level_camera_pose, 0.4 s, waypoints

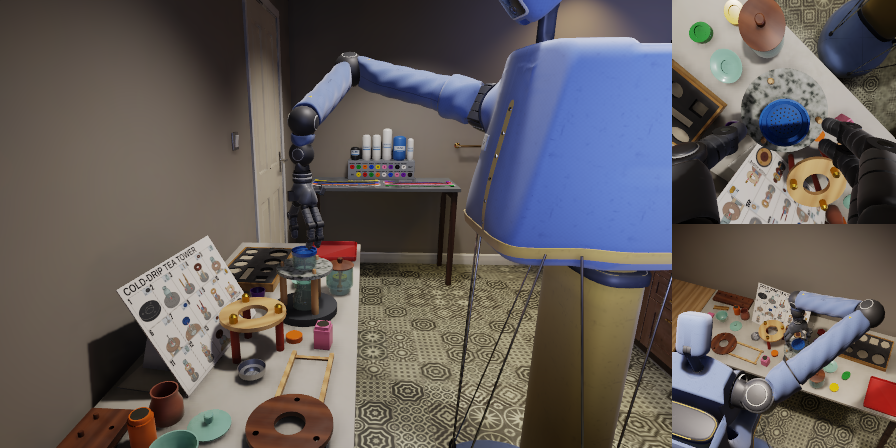R -106 399 1259, 0 100 -1, 56 0 -83, 97, tips 0 -61 177, 15 59 178, -15 59 178. Base. Camera 661, 0 27 96, 100 1 0
R474600565500600499556500417097t500500500i500500500m500500500 B500500500

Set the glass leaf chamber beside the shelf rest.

R473611565500600499556500417098
